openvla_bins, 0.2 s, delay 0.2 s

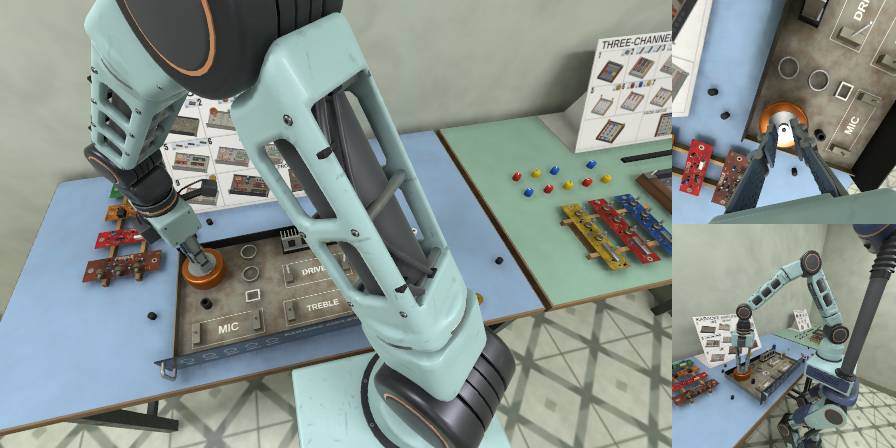R -286 72 650, 0 59 81, 77 52 -38, 24. Base. Camera 644, 0 -59 -81

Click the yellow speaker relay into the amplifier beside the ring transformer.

143 110 131 128 124 123 45 128 128 128
